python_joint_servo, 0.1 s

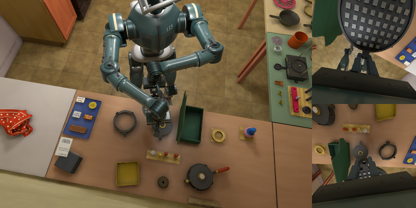R joints 104 12 -94 52 -78 97 -134, 589 -95 367, 0 0 -100, -9 -100 0, 25. L joints 108 2 -91 86 -73 91 -101, 399 -76 358, 1 1 -100, -9 -100 -1, 17. Torso joints 490. Base. Camera 869 -187 1335, -37 10 -92, 20 98 3
right.servo_j([1.809, 0.206, -1.647, 0.909, -1.366, 1.692, -2.345])
right.gripper.move(0.025)
left.servo_j([1.878, 0.033, -1.594, 1.500, -1.271, 1.584, -1.767])
left.gripper.move(0.017)
torso.move(0.490)
base.move(0.000, 0.000, 0.000)

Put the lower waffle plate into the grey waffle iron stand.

right.servo_j([1.812, 0.209, -1.645, 0.916, -1.366, 1.690, -2.341])
right.gripper.move(0.000)
left.servo_j([1.882, 0.036, -1.590, 1.507, -1.270, 1.584, -1.761])
left.gripper.move(0.000)
base.move(-0.006, -0.030, 0.013)
